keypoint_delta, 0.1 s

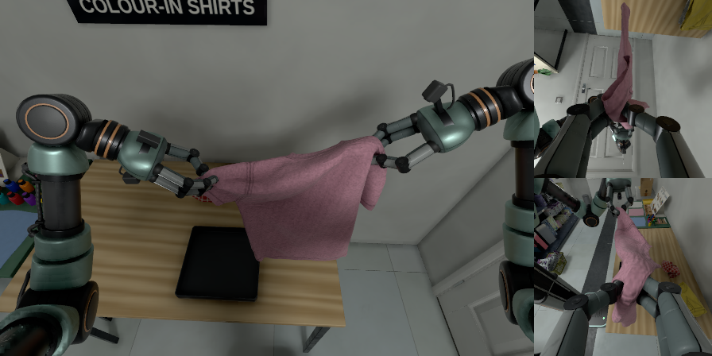R 185 316 321, -81 58 -4, -4 2 100, 0, tips 0 -3 141, 12 7 145, -12 6 144. L -108 353 305, 82 58 1, -1 -1 100, 0, tips 0 2 141, 12 -6 145, -12 -6 145. Base. Head 0 49. Camera 1703, 0 75 66, 100 0 0

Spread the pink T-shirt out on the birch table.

R520497507497493493496492493t500516491i500483492m500486493 L517499483502497507503497508t500483489i500516491m500517491 B500500500
